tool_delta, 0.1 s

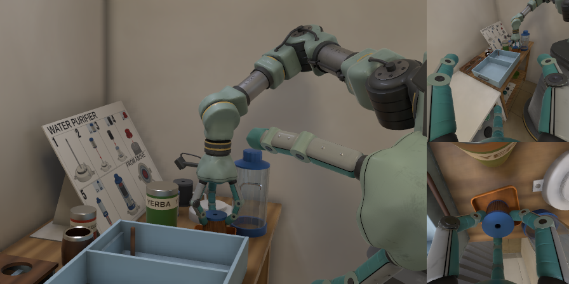R 21 430 1118, 0 100 0, 78 0 63, 47, tips 0 -31 146, 27 16 145, -27 16 146. L 108 143 435, -37 28 89, 83 -34 45, 142, tips 0 82 147, 71 -41 147, -71 -41 147. Base. Camera 498, 1 22 97, 100 -4 0

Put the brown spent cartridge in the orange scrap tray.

R500500505500501501487t500499500i501500500m499500500 L500500500500500500500 B500500500
